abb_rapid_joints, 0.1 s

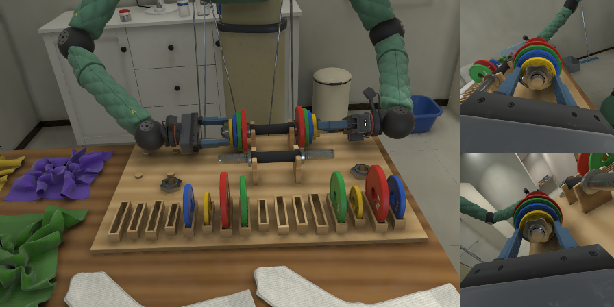R joints 36 30 -75 88 -32 50 -88, 584 107 76, -28 96 0, 89 26 -38, 64. L joints -19 31 7 99 124 -76 49, 510 358 76, 27 -96 0, -81 -23 -54, 64. Torso joints 856. Camera 1484 443 613, -79 -29 -54, -30 95 -7
T_ROB_R: MoveAbsJ [36.3,30.0,-75.4,87.8,-32.2,50.1,-88.3], vmax, fine, tool0;
T_ROB_R: g_MoveTo 63.9;
T_ROB_L: MoveAbsJ [-18.5,30.8,7.0,98.6,123.8,-75.8,49.1], vmax, fine, tool0;
T_ROB_L: g_MoveTo 63.9;
Set_torso [855.5];

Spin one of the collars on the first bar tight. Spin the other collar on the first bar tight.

T_ROB_R: MoveAbsJ [31.9,28.8,-69.0,87.7,-38.5,52.6,-112.6], vmax, fine, tool0;
T_ROB_L: MoveAbsJ [-19.1,35.5,3.0,98.7,128.6,-71.6,74.5], vmax, fine, tool0;
